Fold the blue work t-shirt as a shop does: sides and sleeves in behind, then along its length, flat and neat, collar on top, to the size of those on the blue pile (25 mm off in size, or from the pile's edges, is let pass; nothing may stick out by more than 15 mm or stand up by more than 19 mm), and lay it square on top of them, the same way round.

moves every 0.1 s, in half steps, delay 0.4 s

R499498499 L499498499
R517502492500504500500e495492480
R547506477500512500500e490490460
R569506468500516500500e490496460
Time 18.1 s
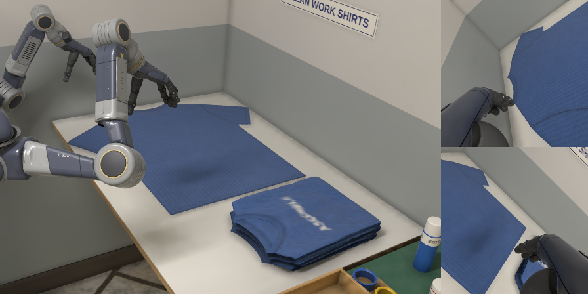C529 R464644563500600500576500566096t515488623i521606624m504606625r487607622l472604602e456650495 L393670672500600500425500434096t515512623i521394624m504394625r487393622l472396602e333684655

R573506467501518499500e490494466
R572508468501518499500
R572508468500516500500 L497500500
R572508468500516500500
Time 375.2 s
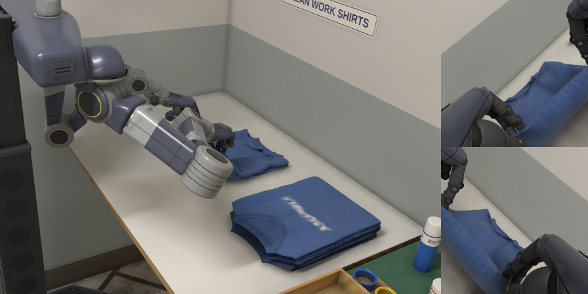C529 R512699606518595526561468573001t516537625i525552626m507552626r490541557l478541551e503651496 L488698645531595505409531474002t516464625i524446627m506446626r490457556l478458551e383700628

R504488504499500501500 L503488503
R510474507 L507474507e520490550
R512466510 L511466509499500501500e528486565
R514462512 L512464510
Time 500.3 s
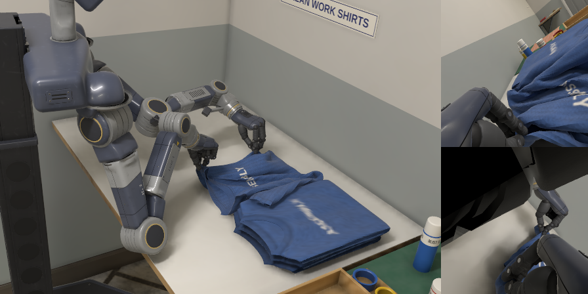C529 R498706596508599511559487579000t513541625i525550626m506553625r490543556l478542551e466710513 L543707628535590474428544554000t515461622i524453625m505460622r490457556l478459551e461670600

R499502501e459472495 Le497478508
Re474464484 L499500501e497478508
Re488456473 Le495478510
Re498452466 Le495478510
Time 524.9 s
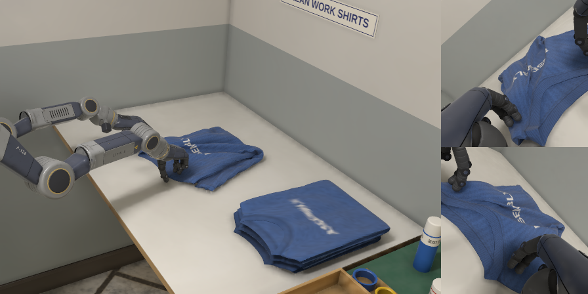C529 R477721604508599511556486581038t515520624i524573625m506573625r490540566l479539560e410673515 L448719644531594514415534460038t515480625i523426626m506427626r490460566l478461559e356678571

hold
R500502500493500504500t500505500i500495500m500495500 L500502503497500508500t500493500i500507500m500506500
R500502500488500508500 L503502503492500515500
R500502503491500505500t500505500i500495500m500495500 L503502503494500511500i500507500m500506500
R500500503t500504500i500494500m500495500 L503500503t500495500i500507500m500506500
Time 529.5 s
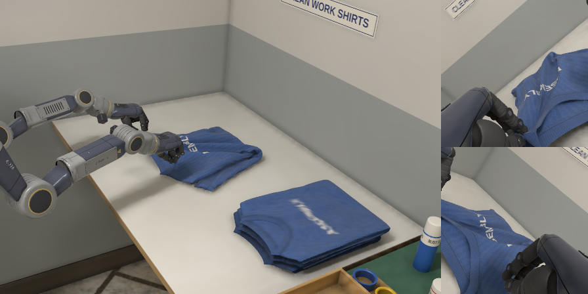C529 R476707603526591531557459571000t516544624i525551626m505549625r490541562l479540556e401682508 L448707645541589519419545462000t514461625i525452625m506450626r490457556l478458551e354680569

R508510485497494503500t500483499i500516499m500514499r500500502l500500502
R508512485497492503500t500492500i499508499r500500502
R507516490499492501500m501503500
R509520495499494501500i499500500l501500501
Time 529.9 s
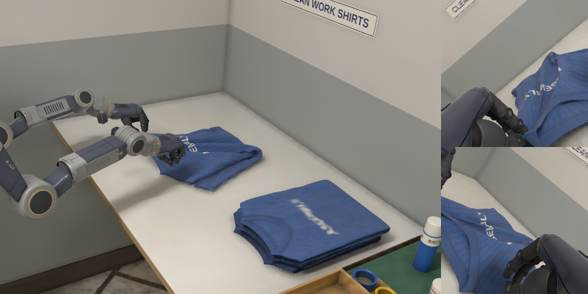C529 R477707602525592531556460573008t515536624i525559627m505560626r490540563l478540557e401682507 L448707645541589519419545462000t514461625i525452625m506450626r490457556l478458551e354680569

R510524499500496500500t500501500
R511526500500496500500
R511524503500494500500
R508516506499496501500
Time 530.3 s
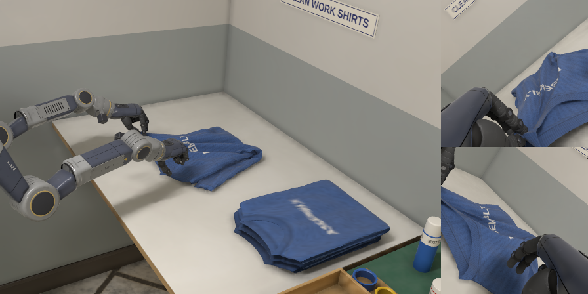C529 R479711599522593531552462576039t515519624i525574626m505574625r490540565l478540559e404682505 L448707645541589519419545462000t514461625i525452625m506450626r490457556l478458551e354680569

R504510504494498503500
R503502506493498504500
R501502504491500505500
R500500506490500507500
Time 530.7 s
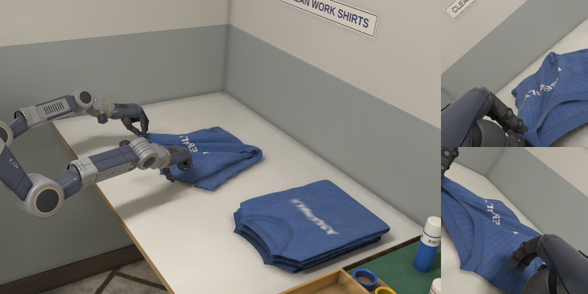C529 R482716599520593531550463578038t515520624i524573626m506574626r490540566l479540559e407680506 L448707645541589519419545462000t514461625i525452625m506450626r490457556l478458551e354680569

R500500506490500507500
R500498506491500505500
R500500506493500504500
R500502503493500504500
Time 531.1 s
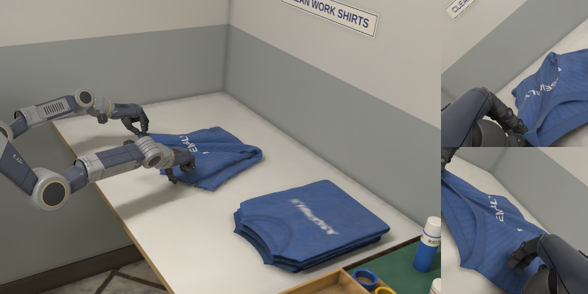C529 R483718600517595527550468581038t515520624i524573626m506574626r490540566l479540559e410677508 L448707645541589519419545462000t514461625i525452625m506450626r490457556l478458551e354680569

R501504504494500503500
R501508504
R500506503
R499500501500500500500
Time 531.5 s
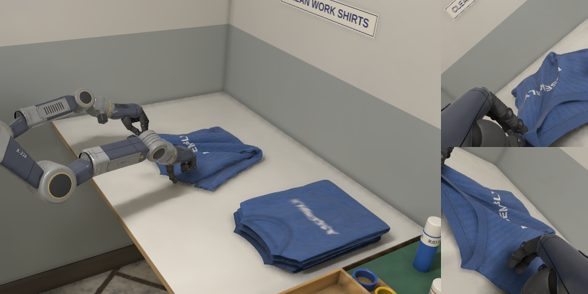C529 R483719602512597520551476583038t515520624i524573626m506574626r490540566l479540559e412674512 L448707645541589519419545462000t514461625i525452625m506450626r490457556l478458551e354680569

R497500500
hold
hold
R501504504486500508500t501504501i500494500m500495500
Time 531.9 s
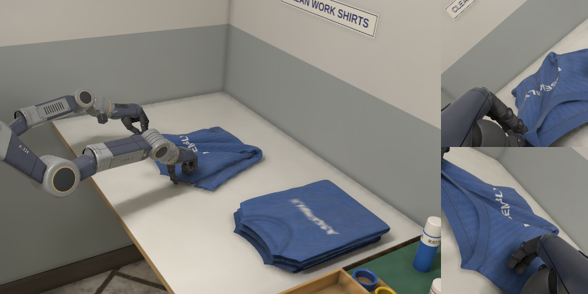C529 R484720603511598518551479583038t515520624i524573626m506574626r490540566l479540559e414671514 L448707645541589519419545462000t514461625i525452625m506450626r490457556l478458551e354680569

R504508507474500516500
R503506509481500512500t500504500i500494500m500494500
Rt500506500i500493500m500494500
R497502500t500507500i500494500m500495500
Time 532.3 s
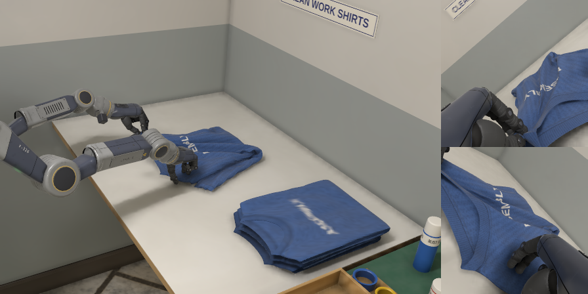C529 R484720603510598516552481584038t515520624i524573626m506574626r490540566l479540559e414671514 L448707645541589519419545462000t514461625i525452625m506450626r490457556l478458551e354680569

R499500499t500505500i500493500m500495500
R499500499501500499500t500506500i500493500m500495500
R500500500t500506499i500493499m500495500
R500500500501500499500t500506499i500493499m500495500
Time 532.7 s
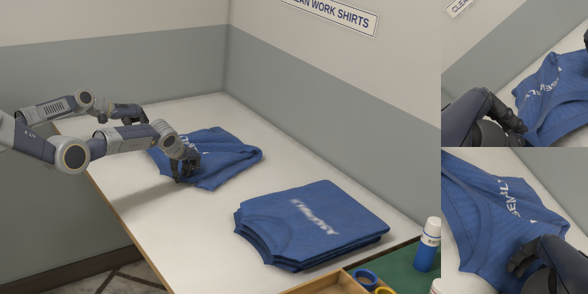C529 R485721604503600505552494585025t515525625i524565626m506566625r490540566l479540559e419661522 L448707645541589519419545462000t514461625i525452625m506450626r490457556l478458551e354680569

R499500501503500497500t500506500i499493500m500495500
R499500501t500504500m500495500
R499500499501500499500t500504500i500494499m500495500
R499502499504500499500t500506500i500494498m500495500
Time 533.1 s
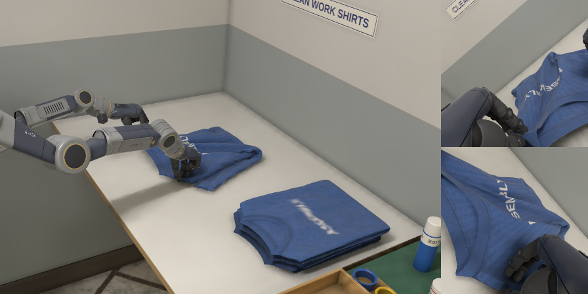C529 R485721605504600505552493585011t515532625i524557626m506560625r490540566l479540559e419661522 L448707645541589519419545462000t514461625i525452625m506450626r490457556l478458551e354680569

R500502500506502497500m500495500
R500502500504502496500t500508499m500495500
R499502499504500496500t500503499m500494500
Rt501512497i498496499m500496498
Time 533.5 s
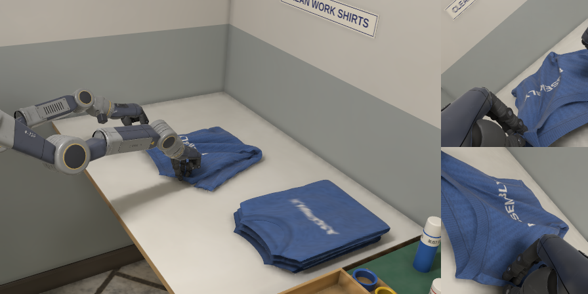C529 R485721605505600507552491585003t515535625i524550626m506555625r490540566l479540559e418661522 L448707645541589519419545462000t514461625i525452625m506450626r490457556l478458551e354680569

Rt502527489i496489495m499489493r500501498l500500498
Rt504540480i494483492m498484489r500500497
Rt505544476i493481490m497481487l500500497
R497502500m497481488r500500497
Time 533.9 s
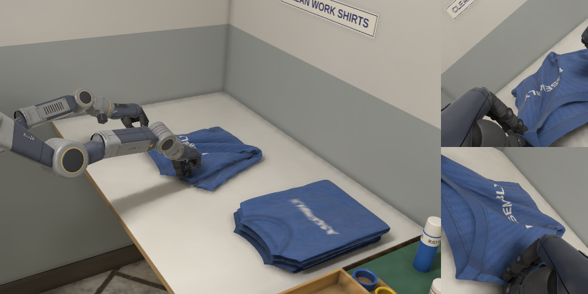C529 R486721606507599511552487584000t515535626i525550625m507551627r490540566l479540559e418663521 L448707645541589519419545462000t514461625i525452625m506450626r490457556l478458551e354680569

Rt506542477i494480490r500500497l501501498
R497496497504502499500l501501498
R495490494509502495500r500500497l500501498
R493482493510504493500l500500498
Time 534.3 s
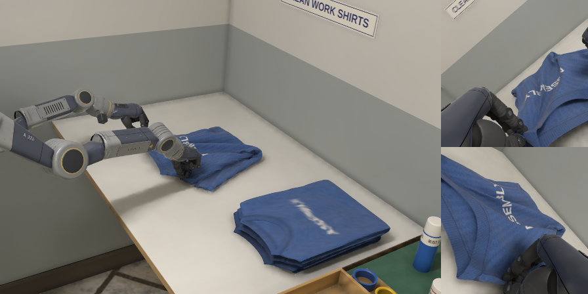C529 R486721606507599511552487584000t515538625i524549625m507551626r490540563l479540557e417663521 L448707645541589519419545462000t514461625i525452625m506450626r490457556l478458551e354680569

R490476493512504492500r500501497l500500498
R490470493513506490500l500501498
R488470490513508490500r500501498l500501498
R488470487512510492500
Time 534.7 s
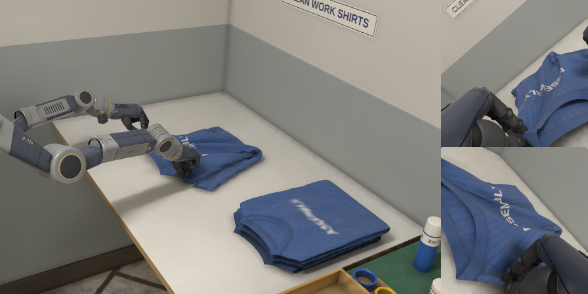C529 R485720605510598514553483583000t515540625i524550626m506551625r490540560l479541554e416666519 L448707645541589519419545462000t514461625i525452625m506450626r490457556l478458551e354680569

R486472485512510492500r499501499
R485474487512510492500
R485476487510508493500r500501499
R485478490507506493500r500502499
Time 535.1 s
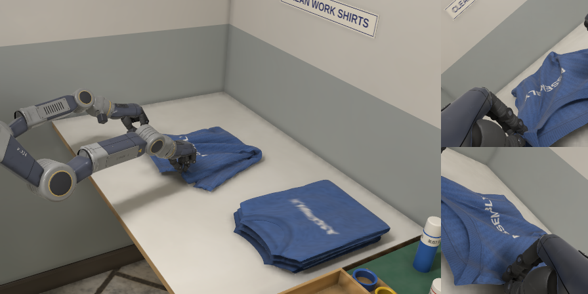C529 R484714604517596523556472578000t515540625i524550626m506551625r490541557l478542552e412674513 L448707645541589519419545462000t514461625i525452625m506450626r490457556l478458551e354680569

R488482490507506493500
R490490493
hold
hold
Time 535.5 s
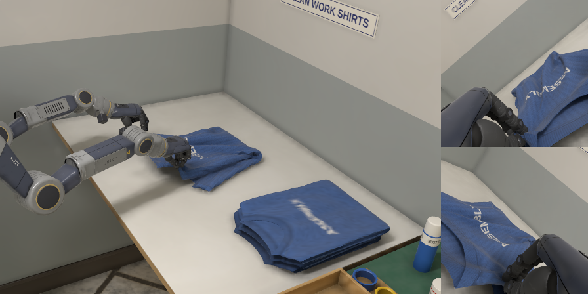C529 R481709601524593529559463572000t515540625i524550626m506551625r490542556l478542551e406680508 L448707645541589519419545462000t514461625i525452625m506450626r490457556l478458551e354680569

hold
hold
R499482499500502500500 L499482501
R500466500 L500466503
R501456499501504499500 L501458504
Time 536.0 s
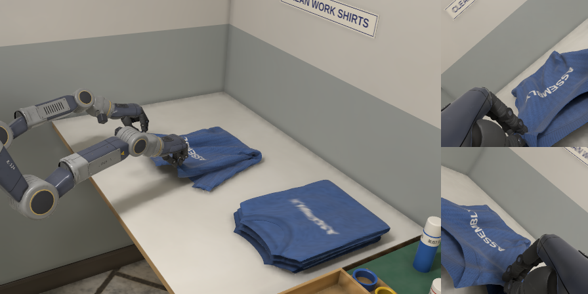C529 R480707600527591531559459569000t515540625i524550626m506551625r490543556l478542551e402682506 L448707645541589519419545462000t514461625i525452625m506450626r490457556l478458551e354680569

R500454497501504499500 L501456504
R500448497501504499500 L500448506
R500444497501504499500 L500444506
R500440497501504499500 L500440506e530474502
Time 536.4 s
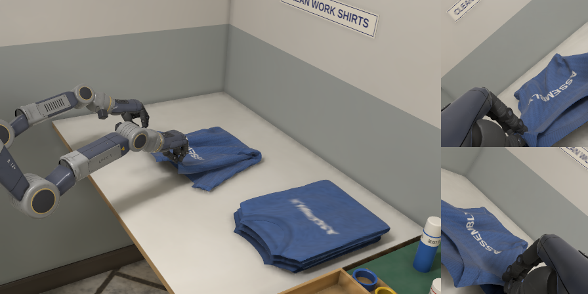C529 R481702600527591530560459569000t515540625i524550626m506551625r490543556l478542551e403682507 L448702646541589519419545462000t514461625i525452625m506450626r490457556l478458551e355679569

R500438497501506499500 L500436503
R500434497501506499500 L500432503499500501500
R500430497500506497500 L498432504
R499430499500506500500 L497430503
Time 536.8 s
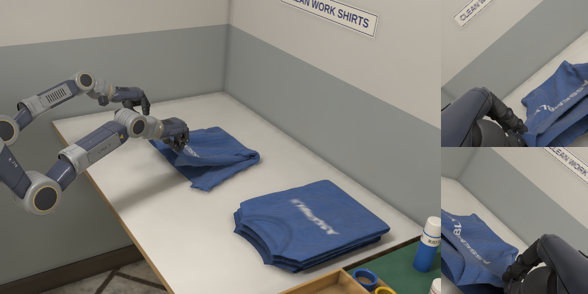C529 R481691600529591531562458566000t515540625i524550626m506551625r490543556l478542551e404681508 L449691647541589519419545462000t514461625i525452625m506450626r490457556l478458551e359676570

R497428500501504499500 L496428501
R496426498 L496426501e531466507
R497426497 L496426498e530464505
R496426496 L494426497e528464507
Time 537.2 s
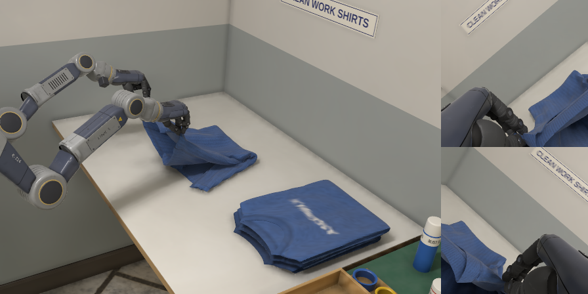C529 R482677599531590530564457563000t515540625i524550626m506551625r490543556l478542551e407678511 L449677648540590519419544461000t514461625i525452625m506450626r490457556l478458551e365670570

R493426496501502499500 L493426498501500499500e527464508
R492426494 L492428497
R492426494 L490428495
R489430494 L489430494
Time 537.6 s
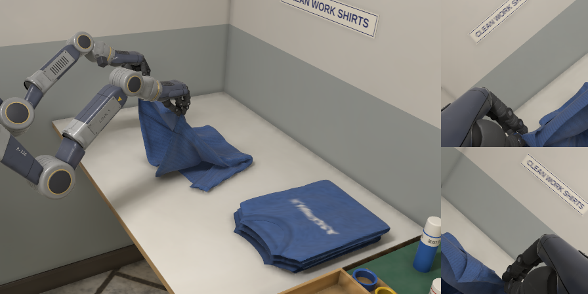C529 R482661599532590530565456562000t515540625i524550626m506551625r490543556l478542551e411673515 L449661648540590519419544461000t514461625i525452625m506450626r490457556l478458551e371664571

R489432494501500499500 L489430494501500499500
R487434493 L489434494
R487436493 L487436493e518462505
R487440493 L489440491e517462503
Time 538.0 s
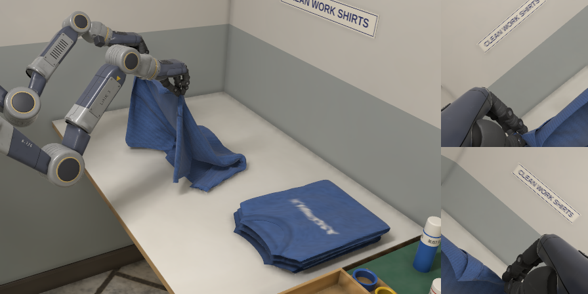C529 R480646598533589531565455561000t515540625i524550626m506551625r490543556l478542551e416667519 L447646647541589519419545462000t514461625i525452625m506450626r490457556l478458551e376656573

R487444493500500497500 L489444491501502499500e513466505
R487448493 L487448493
R489452494 L487452493
R490456495 L490458493
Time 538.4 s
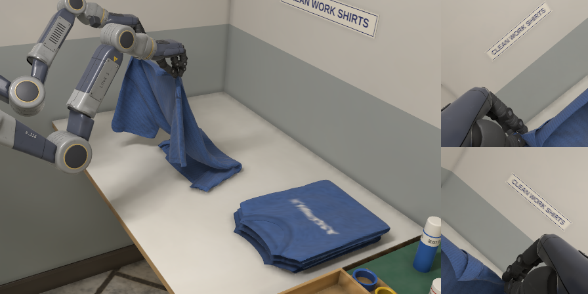C529 R478632597533589531565454561000t515540625i524550626m506551625r490543556l478542551e419660523 L445632646541589520420546462000t514461625i525452625m506450626r490457556l478458551e380649574

R492464494 L492464494
R493478496 L493478496
L494492497500500497500
hold
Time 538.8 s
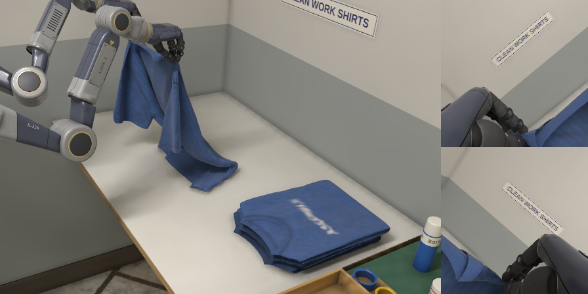C529 R476621596534588531565453561000t515540625i524550626m506551625r490543556l478542551e422653525 L443621645542589520420547463000t514461625i525452625m506450626r490457556l478458551e382642575

R499500499 L499498499500500500500
L499498499
hold
hold
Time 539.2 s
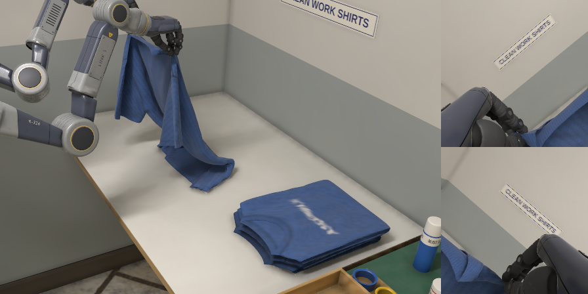C529 R475617595534589531565453561000t515540625i524550626m506551625r490543556l478542551e423650527 L442617644543588520420547462000t514461625i525452625m506450626r490457556l478458551e383639576

hold
R497498497
hold
hold
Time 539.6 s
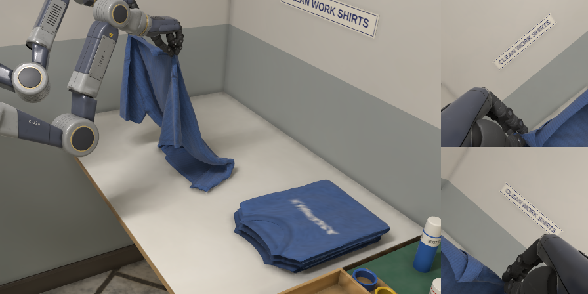C529 R476617595534589531565453561000t515540625i524550626m506551625r490543556l478542551e423650527 L443617644542588520420547462000t514461625i525452625m506450626r490457556l478458551e383639576

hold
hold
hold
hold
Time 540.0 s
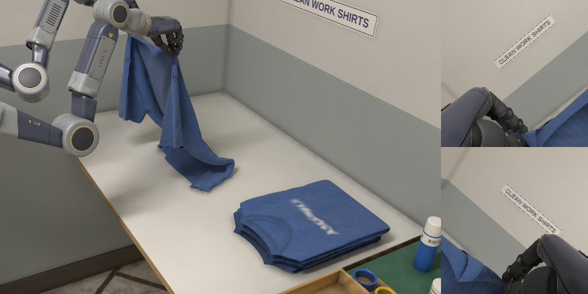C529 R476617595534589531565453561000t515540625i524550626m506551625r490543556l478542551e423650526 L443617644542588520420547462000t514461625i525452625m506450626r490457556l478458551e383639576

hold
hold
hold
hold
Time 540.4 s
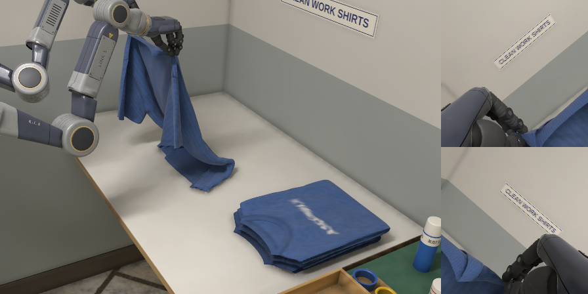C529 R476617595534589531565453561000t515540625i524550626m506551625r490543556l478542551e423650526 L443617644542588520420547462000t514461625i525452625m506450626r490457556l478458551e383639576

hold
hold
hold
hold
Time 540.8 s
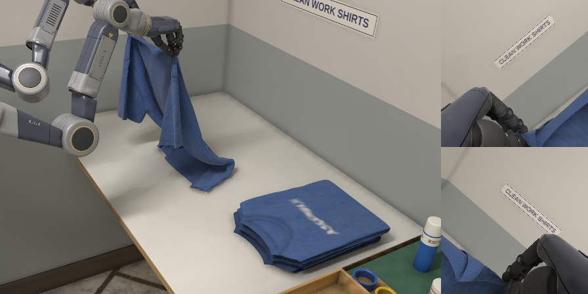C529 R476617595534589531565453561000t515540625i524550626m506551625r490543556l478542551e423650526 L443617644542588520420547462000t514461625i525452625m506450626r490457556l478458551e383639576

hold
hold
hold
hold
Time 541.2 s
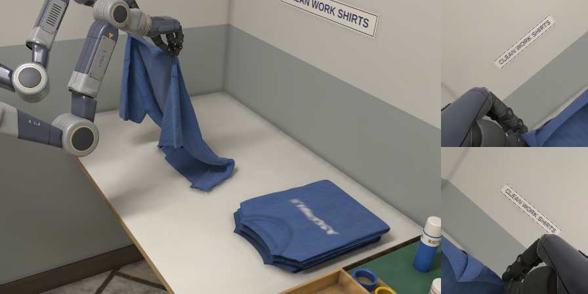C529 R476617595534589531565453561000t515540625i524550626m506551625r490543556l478542551e423650526 L443617644542588520420547462000t514461625i525452625m506450626r490457556l478458551e383639576

hold
hold
hold
hold
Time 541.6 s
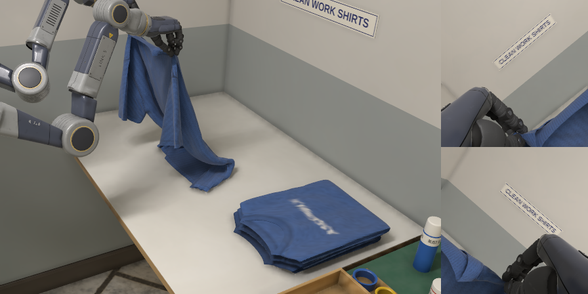C529 R476617595534589531565453561000t515540625i524550626m506551625r490543556l478542551e423650526 L443617644542588520420547462000t514461625i525452625m506450626r490457556l478458551e383639576

hold
hold
hold
R496492498 L497494500
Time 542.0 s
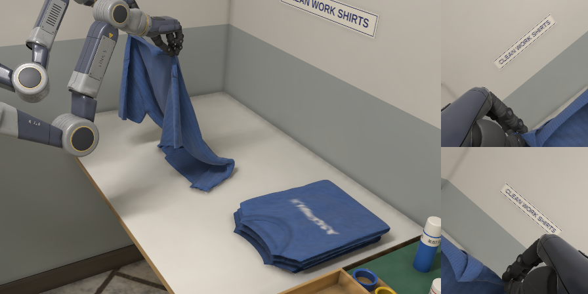C529 R476617595534589531565453561000t515540625i524550626m506551625r490543556l478542551e423650526 L443617644542588520420547462000t514461625i525452625m506450626r490457556l478458551e383639576

R496484498e504486496 L497486500e501486499
R497474500e504476493 L496474498e500474497
R499466499e502468496 L497466497e500466500
R497458497e500462500 L497458497e500462503
R497450497e501454501 L497450500e501456504
R497446500e503450503 L497446500e503450506
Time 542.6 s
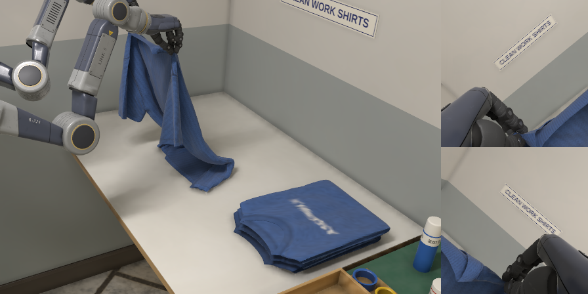C529 R475615595534589531564454561000t515540625i524550626m506551625r490543556l478542551e424649526 L443615644542588520420547462000t514461625i525452625m506450626r490457556l478458551e384638576

R497452500e501456501 L497452500e500456503
R496458498e500460500 L496458498e499460501
R497458497e499460499 L496458498e499460501
R499456499e500460500 L497458497e500458500
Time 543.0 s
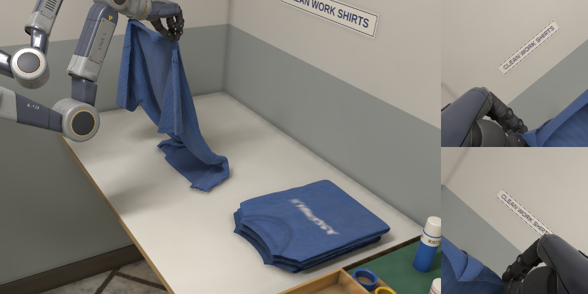C529 R476605595535588531564453561000t515540625i524550626m506551625r490543556l478542551e424640526 L443606644542588520420547462000t514461625i525452625m506450626r490457556l478458551e384629576

R499458499e500462500 L499460499e500462500
R496462498e500464500 L499462499e500464503
R496462498e499464499 L497462500e500464503
R497458500e500460500 L496458498e500460503
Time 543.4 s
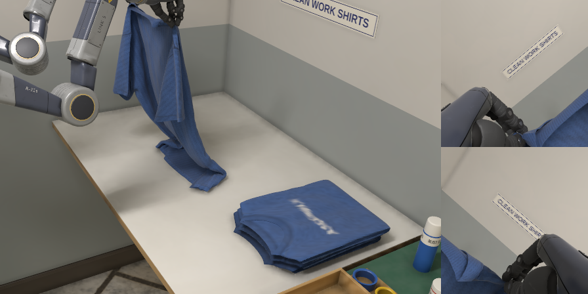C529 R476596595534588531564453561000t515540625i524550626m506551625r490543556l478542551e424630526 L443596644542588520420547462000t514461625i525452625m506450626r490457556l478458551e384619576

R499458499e500460500 L496458498e500460503
R497460497e499462499 L496460498e499462501
R496456498e500458500 L497456500e500458503
R496456498e500460500 L497456500e501458501
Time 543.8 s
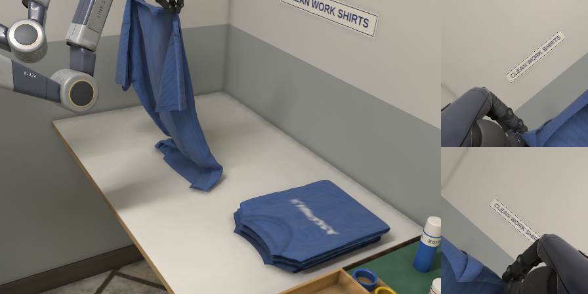C529 R475588595534589531564453561000t515540625i524550626m506551625r490543556l478542551e424622526 L443588644542588520420547462000t514461625i525452625m506450626r490457556l478458551e384611576

R496462498e500464500 L496462498e500462500
R499462499e499464499 L497462497e499464501
R499458499e501460499 L499458499e500460503
R497458497e501462499 L497458500e500460503
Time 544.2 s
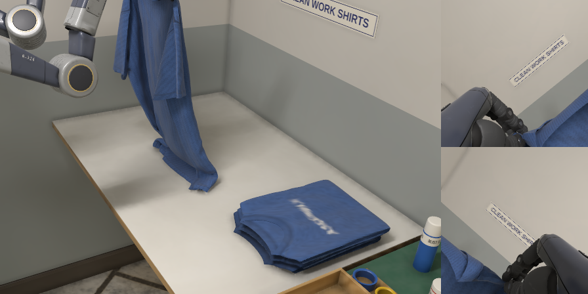C529 R475578595534588531564453561000t515540625i524550626m506551625r490543556l478542551e424613526 L443579644542588520420547462000t514461625i525452625m506450626r490457556l478458551e384602576

R496460498e500462500 L496460498e500462503
R496460498e500462500 L496460498e499462501
R496460498e499462499 L496460498e499462501
R499462499e499464499 L496462498e499462501
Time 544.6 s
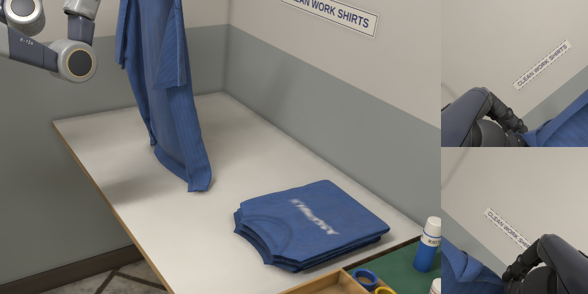C529 R476570595534588531564453561000t515540625i524550626m506551625r490543556l478542551e424604526 L443570644542588520420547462000t514461625i525452625m506450626r490457556l478458551e384593576

R499468499e497468497 L496468498e499466499
R496478498e497478497 L499478499e499476499
R496486498 L499488499
hold
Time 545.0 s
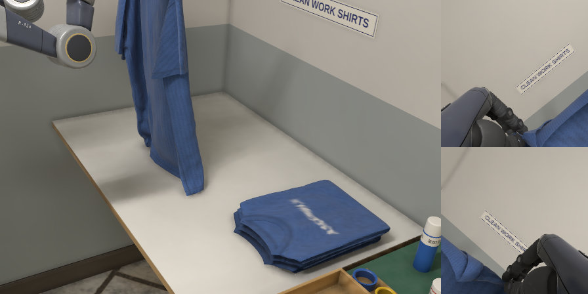C529 R475562595534588531564453561000t515540625i524550626m506551625r490543556l478542551e424596526 L443562644542588520420547462000t514461625i525452625m506450626r490457556l478458551e384585576

hold
hold
hold
hold
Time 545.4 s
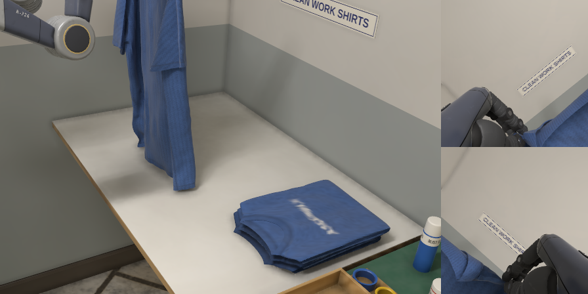C529 R475558595534589531565453561000t515540625i524550626m506551625r490543556l478542551e424591526 L443559644542588520420547462000t514461625i525452625m506450626r490457556l478458551e383580575

hold
R489496491 L487494493
R479494487 L478492485
R472490482 L471490481499500501500
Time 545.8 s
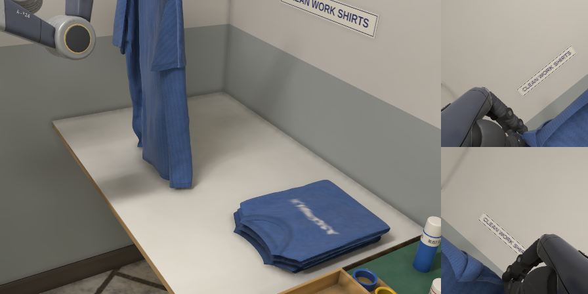C529 R476558595534589531565454561000t515540625i524550626m506551625r490543556l478542551e424591526 L443558644542588520420547462000t514461625i525452625m506450626r490457556l478458551e384580575

R468490481500498503500 L468490481
R465490478 L467490479500500503500
R464490476497500503500 L465490478
R461490476 L461488476500500503500
